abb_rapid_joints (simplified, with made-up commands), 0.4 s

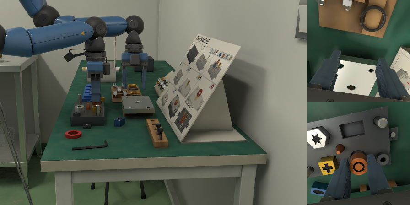R joints -29 10 90 0 -100 29, 444 -14 64, 0 0 -100, -1 100 0, 29. L joints -5 24 70 12 -92 -83, 582 125 71, 1 -20 -98, 100 2 0, 59. Torso joints 807. Base. Camera 489 -1188 361, 12 96 -26, 99 -12 2
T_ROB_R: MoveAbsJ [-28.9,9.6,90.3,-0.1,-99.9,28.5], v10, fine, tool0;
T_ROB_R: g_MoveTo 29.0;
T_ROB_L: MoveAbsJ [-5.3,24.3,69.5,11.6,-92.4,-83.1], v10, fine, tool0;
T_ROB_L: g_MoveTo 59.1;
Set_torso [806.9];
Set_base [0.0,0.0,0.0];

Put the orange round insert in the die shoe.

T_ROB_R: MoveAbsJ [-28.9,9.5,90.0,0.0,-99.4,28.5], v10, fine, tool0;
T_ROB_R: g_MoveTo 0.1;
